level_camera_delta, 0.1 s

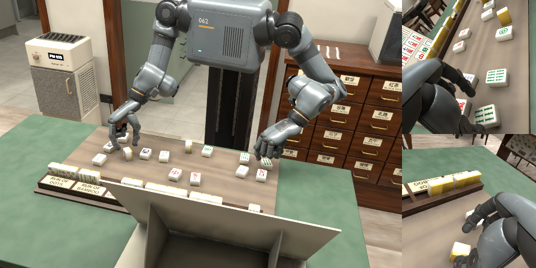R -206 606 889, 15 94 -30, -95 5 -32, 21, tips 17 20 123, 26 72 125, 6 44 75, -13 40 66. L 239 616 862, -3 100 1, 92 3 40, 27, tips 17 -17 123, 26 -76 125, 6 -44 74, -13 -40 66. Base. Camera 675, 3 53 85, 100 -5 0

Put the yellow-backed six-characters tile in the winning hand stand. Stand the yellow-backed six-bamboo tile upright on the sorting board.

R499503502500501500501t500500500i500500500m500500500r500500500 L501506504498508500501t500500500i500501500m500500500r500500500 B500500500
